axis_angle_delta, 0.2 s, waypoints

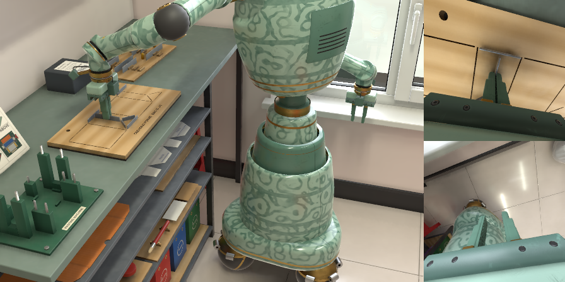R 3 -377 549, 1 1 -100, -87 -50 -1, 30. L 165 624 835, -1 0 -100, 57 -82 0, 1. Base. Camera -1242 1246 1652, 69 -50 -52, -59 -80 -2

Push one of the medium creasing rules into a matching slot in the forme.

right position: 0.0 0.0 0.0; rotation: -0.16 0.68 0.72 0.5
left position: 0.0 0.0 -0.5; rotation: 0.40 -0.90 -0.17 0.2; gripper: 0.0
base: 0.0 0.0 0.0
